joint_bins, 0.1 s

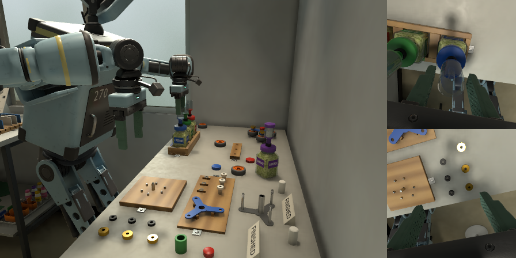R joints 125 77 -100 118 -82 95 -139, 388 -392 264, -1 1 -100, 0 -100 -1, 80. L joints 89 52 -70 133 85 -101 76, 344 206 201, 0 0 -100, -5 -100 0, 46. Torso joints 474. Base. Camera 706 -1026 494, -23 93 -28, 97 24 0

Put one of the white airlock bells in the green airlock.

128 128 128 128 128 128 128 185 130 127 130 128 132 126 129 106 128 128 128 128
